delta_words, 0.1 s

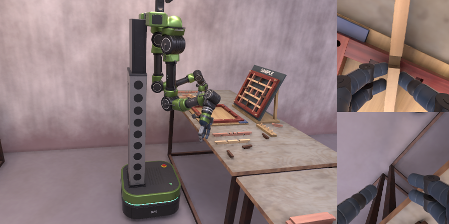R 230 604 1243, 0 100 0, 50 0 86, 39, tips 0 -29 145, 12 27 147, -12 27 147. L 324 613 2009, 1 100 3, 85 -2 53, 9, tips 0 13 145, 12 -13 146, -12 -13 146. Base. Camera 677, 2 34 94, 100 -5 0

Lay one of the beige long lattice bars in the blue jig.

R right 0 open 1t500500500i500500500m500500500 L right 64 near 63 cw 9 tipright 1 close 9t500486494i500513494m500511495 B500500500
